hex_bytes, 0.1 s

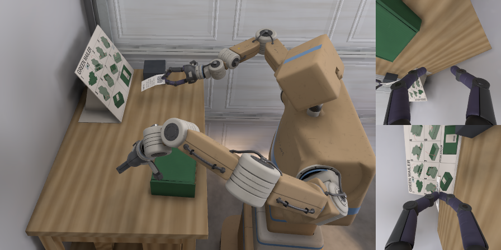R -95 848 1244, -96 28 10, 28 96 2, 0, tips 0 -5 145, 0 6 146. L -167 785 695, -41 81 42, -71 1 -70, 50, tips 0 34 146, 0 -33 147. Base. Camera 1825, 1 67 74, 100 -1 0

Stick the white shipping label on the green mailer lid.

6A77D58077DF7E47F1FFF80080080080080080080080080080080080099E800800800800800800800800800
